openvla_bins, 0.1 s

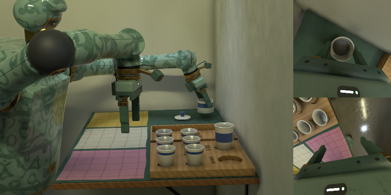R -43 68 1133, 4 98 21, -20 21 -96, 110. L 251 20 1768, 44 85 29, 23 20 -95, 67. Base. Camera 467, -4 -98 -21

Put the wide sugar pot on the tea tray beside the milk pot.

128 128 128 128 128 128 255 127 121 117 128 131 129 144 128 128 128
